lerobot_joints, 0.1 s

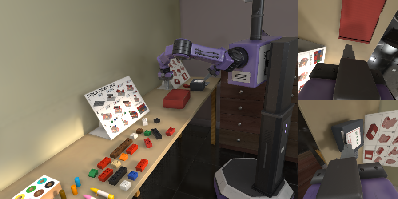R joints 110 60 44 124 -137 -38 -8, 528 -185 99, 64 30 -71, 65 30 70, 0. L joints 135 59 34 105 -46 -75 -14, 501 318 163, 6 -13 -99, -91 -42 0, 0. Torso joints 739. Base. Camera -510 1308 624, 73 -59 -36, -65 -75 -10
{"right_j1.pos": 110.4, "right_j2.pos": 60.5, "right_j3.pos": 44.3, "right_j4.pos": 123.7, "right_j5.pos": -136.9, "right_j6.pos": -38.3, "right_j7.pos": -8.3, "right_grip.pos": 0, "left_j1.pos": 135.1, "left_j2.pos": 59.2, "left_j3.pos": 33.7, "left_j4.pos": 104.5, "left_j5.pos": -45.9, "left_j6.pos": -75.2, "left_j7.pos": -14.5, "left_grip.pos": 0, "t1.pos": 738.8, "forward.pos": 0.0, "left.pos": 0.0, "turn_left.pos": 0.0}

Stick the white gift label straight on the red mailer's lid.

{"right_j1.pos": 117.7, "right_j2.pos": 58.9, "right_j3.pos": 42.4, "right_j4.pos": 124.1, "right_j5.pos": -125.7, "right_j6.pos": -38.8, "right_j7.pos": -13.8, "right_grip.pos": 0, "left_j1.pos": 135.1, "left_j2.pos": 59.3, "left_j3.pos": 33.7, "left_j4.pos": 104.6, "left_j5.pos": -46.0, "left_j6.pos": -75.3, "left_j7.pos": -14.5, "left_grip.pos": 0, "t1.pos": 738.9, "forward.pos": 0.0, "left.pos": 0.0, "turn_left.pos": 0.0}
